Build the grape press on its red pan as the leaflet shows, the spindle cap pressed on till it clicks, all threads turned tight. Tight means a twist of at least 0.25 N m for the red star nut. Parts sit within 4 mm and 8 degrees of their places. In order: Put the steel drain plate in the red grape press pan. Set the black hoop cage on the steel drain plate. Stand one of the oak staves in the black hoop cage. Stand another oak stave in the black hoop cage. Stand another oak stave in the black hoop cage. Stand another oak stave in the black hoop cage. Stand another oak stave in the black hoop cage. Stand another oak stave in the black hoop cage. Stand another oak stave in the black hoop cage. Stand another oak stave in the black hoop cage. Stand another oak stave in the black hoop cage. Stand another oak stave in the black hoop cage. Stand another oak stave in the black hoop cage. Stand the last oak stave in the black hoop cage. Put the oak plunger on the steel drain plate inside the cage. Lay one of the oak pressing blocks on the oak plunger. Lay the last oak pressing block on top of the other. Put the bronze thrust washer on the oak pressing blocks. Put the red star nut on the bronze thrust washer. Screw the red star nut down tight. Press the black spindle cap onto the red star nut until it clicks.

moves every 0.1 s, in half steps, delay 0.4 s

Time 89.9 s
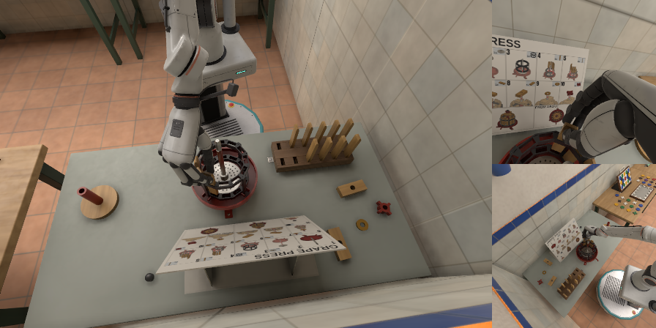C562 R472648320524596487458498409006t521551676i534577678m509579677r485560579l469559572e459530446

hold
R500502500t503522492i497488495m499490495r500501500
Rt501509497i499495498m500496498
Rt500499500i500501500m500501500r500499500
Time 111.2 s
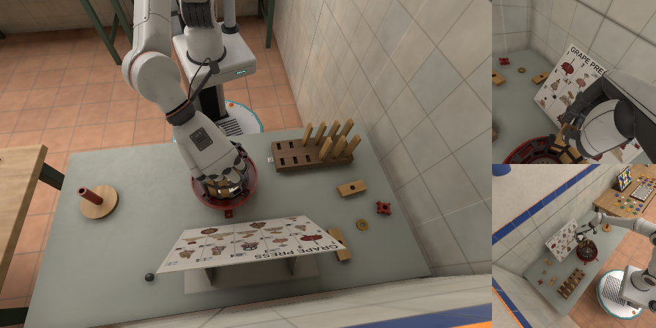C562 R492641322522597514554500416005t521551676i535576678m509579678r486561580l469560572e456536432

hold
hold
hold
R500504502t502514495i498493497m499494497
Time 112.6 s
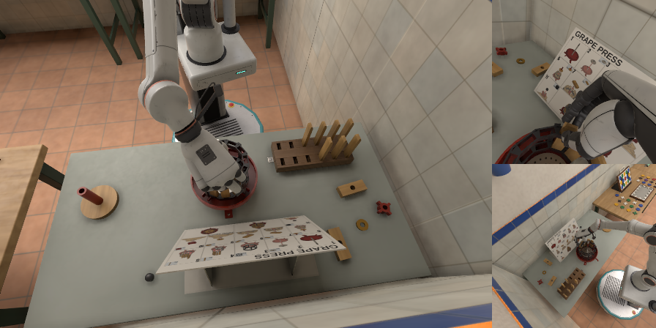C562 R492652322522597513553499415014t521547677i535581679m510583678r486561580l469560572e456538427

R533442518500522500500r500500503l500500502
R545470522500530500500r500500503l501500502
R553492524502536500500r500500503
R553504526502538502500r500500503l501499502
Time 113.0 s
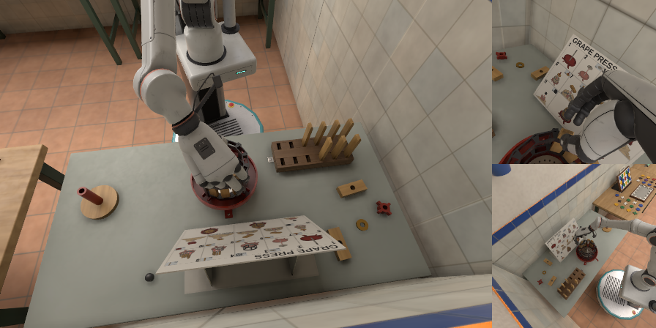C562 R493642323523597512550499413026t521542677i534590679m509590678r486557588l469557580e457535435

R545510524500532502500
R537510520498526500500
R533510518500524500500l500499501
R531510517500522500500
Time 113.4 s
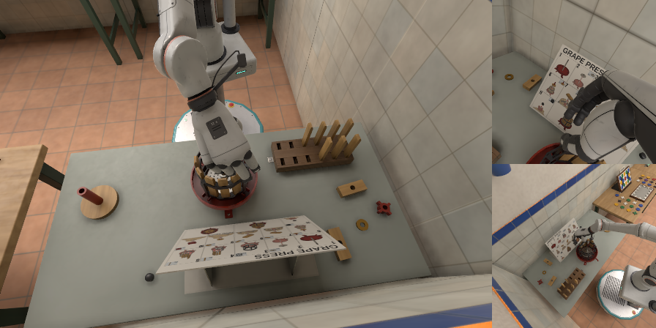C562 R503636327525597507528500404026t521543677i534590679m509590678r486557592l469557583e460530446

R527510517500520500500
R525510517502520500500
R525508517500520500500
R525510517500520500500
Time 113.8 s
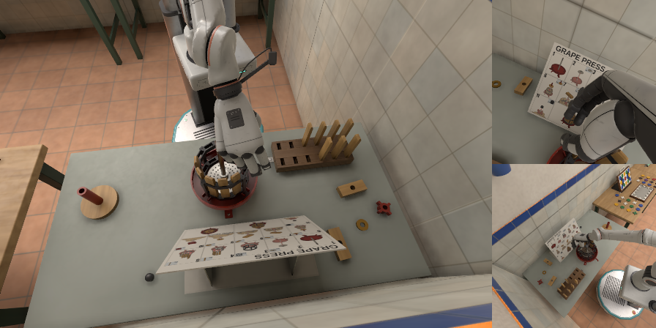C562 R511638331525597502508499400026t521543677i534590679m509590678r486557594l470555584e462529451

R527510519500520500500
R527510519500520500500
R529510523500524500500
R535514530502530500500
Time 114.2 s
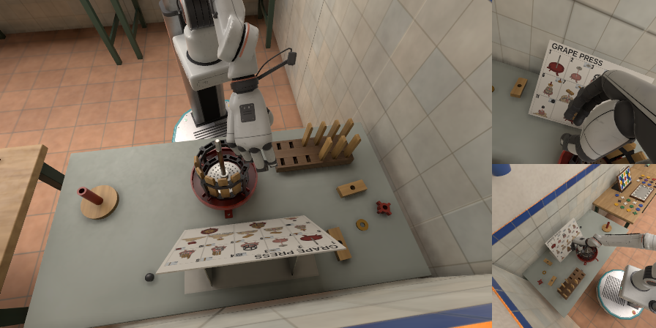C562 R517639334526597498493499400026t521543677i534590679m509590678r486557594l469555585e464529453

R540516534502536500500
R540516536500538500500
R540518540500536500500
R540518542500536500500
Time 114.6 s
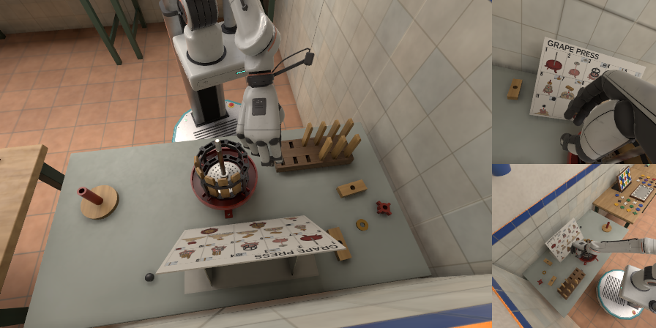C562 R523641338525597493476499403026t521543677i534590679m509590678r486557594l469555585e467529454

R538518542502536500500
R538520544502538500500
R538518546502538500500
R536518546502536500500
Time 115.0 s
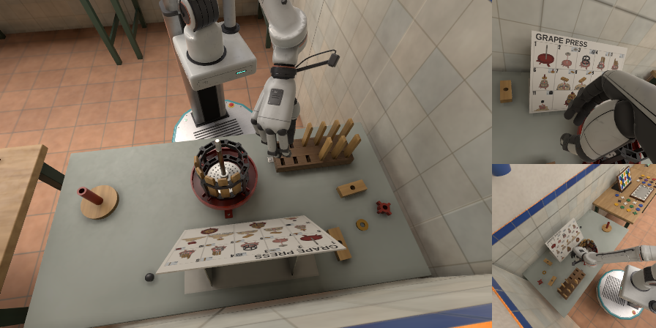C562 R532644346523596486450499413026t521543677i534590679m509590678r486557594l469555585e473530453

R536520548504536500500
R536520550504536500500
R534518548502536500500
R532520550502538500500
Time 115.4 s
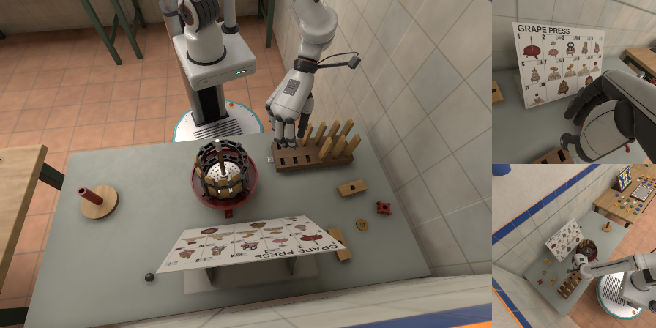C562 R540647355518596479428499431026t521543677i534590679m509590678r486557594l469555585e483533450

R534520550504538500500
R534518550504536500500
R532518548504534498500
R528518543502532498500
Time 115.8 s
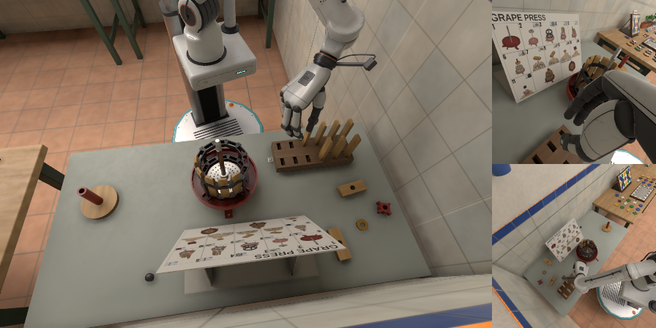C562 R548650365512596475412499453026t521543677i534590679m509590678r486557594l469555585e494538448

R522514533502524500500
R511510517504512500500
hold
R498502500502500498500
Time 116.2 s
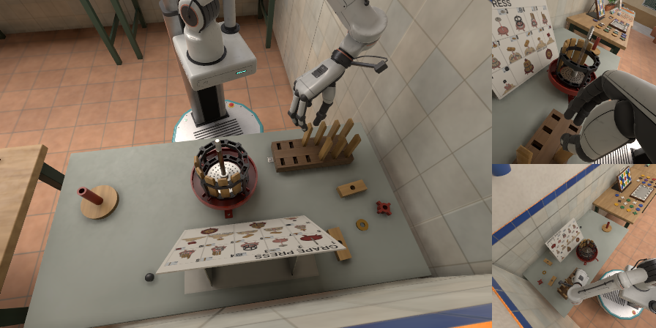C562 R555653375505596473402499479026t521543677i534590679m509590678r486557594l469555585e504545447

hold
R498502502
R498508500t500505500i499493499m500495500
R496522500502500498500
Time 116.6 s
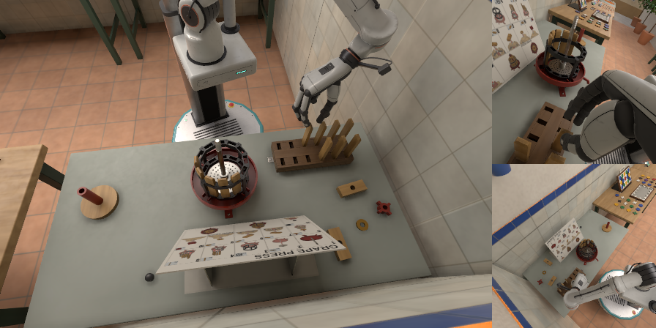C562 R557655378503596473401499487026t521543677i534590679m509590678r486557594l469555585e506547446

R494534500t500505500i500494500m500495500
R496540500t500505500i500496500m500494500
R498534500t500504500i500495500
R498518500t500505500i500494500m500494500
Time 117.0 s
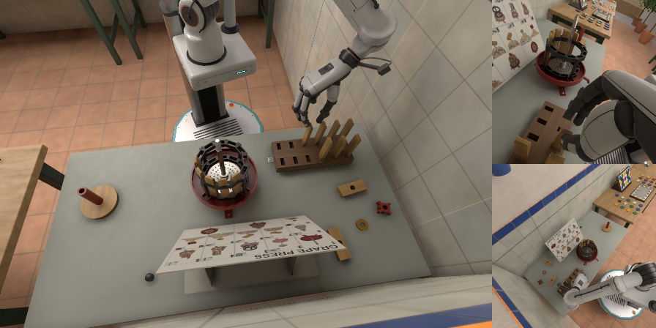C562 R557656378503596474401500487020t521546677i534586678m509587678r486557594l469555585e507547446

Rt500502499i500499499m500498499
Rt501513496i499495498m500495497r500500498l501501498
Rt502523492i498491496m499491495r500500496l501501496
Rt503527490i497488495m499488494r500500496
